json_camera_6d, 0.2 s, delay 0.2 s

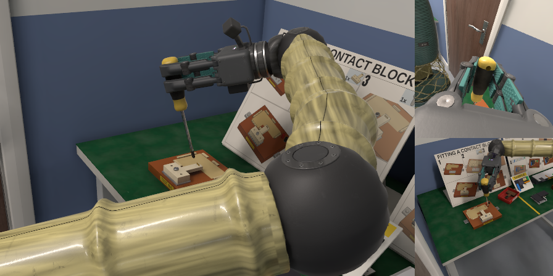R -58 -117 948, -95 12 29, 22 -39 89, 32. Base. Camera 529, 4 -91 -42
{"arm": {"position": [-0.058, -0.117, 0.948], "rotation": [-0.219, -0.912, -0.348, 0.220, -0.393, 0.893], "gripper": 0.032}, "base": [0.000, 0.000, 0.000]}

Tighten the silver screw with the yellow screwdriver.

{"arm": {"position": [-0.049, -0.103, 0.958], "rotation": [0.030, -0.910, -0.413, 0.049, -0.411, 0.910], "gripper": 0.023}, "base": [0.000, 0.000, 0.000]}
